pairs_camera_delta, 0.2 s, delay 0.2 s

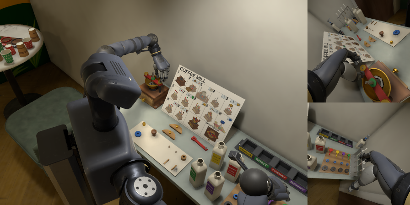R 347 303 830, 1 72 70, 91 -29 28, 96, tips 15 -12 123, 21 106 124, 4 106 125, -13 107 122, -28 104 102. L 36 -142 1512, 1 72 69, -56 -57 61, 28, tips 15 -25 124, 24 -68 126, 6 -68 125, -10 -40 66, -21 -39 59. Base. Camera 1939, -1 -72 -70

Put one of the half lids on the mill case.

R: position x=+0 y=+0 z=+0 | L: position x=-1 y=-20 z=-20 rotation rx=-0.1 ry=+0.0 rz=+0.1 grip=-1 thumb thumb_x=+1 thumb_y=+0 thumb_z=+0 index index_x=+0 index_y=+0 index_z=+0 middle middle_x=-1 middle_y=+0 middle_z=+1 ring ring_x=+0 ring_y=+0 ring_z=+0 little little_x=+0 little_y=+0 little_z=+0
